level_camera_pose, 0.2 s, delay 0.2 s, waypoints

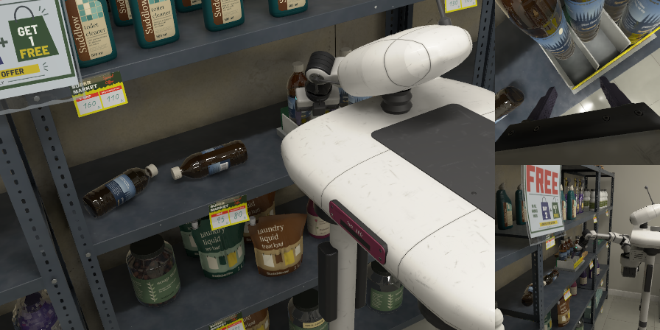R 116 767 1404, -4 88 47, 100 3 4, 81. Base. Camera 1881, -5 54 84, 100 10 0
R529692601496588547600503504081 B500500500

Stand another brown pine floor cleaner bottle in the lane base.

R499694596500597523598504483081
